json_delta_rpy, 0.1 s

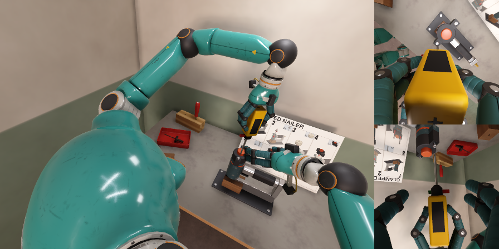R 427 -39 365, 15 84 -53, -98 18 1, 84, tips 0 -51 146, 12 50 147, -12 50 147. L 444 47 402, -1 1 -100, 98 -19 -1, 36, tips 0 27 145, 12 -26 147, -12 -26 147. Base. Camera 26 -300 754, 35 71 -61, 92 -38 8

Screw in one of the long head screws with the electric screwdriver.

{"left": {"position": {"x": 0.3, "y": -0.1, "z": -4.8}, "grip": 0.16}}
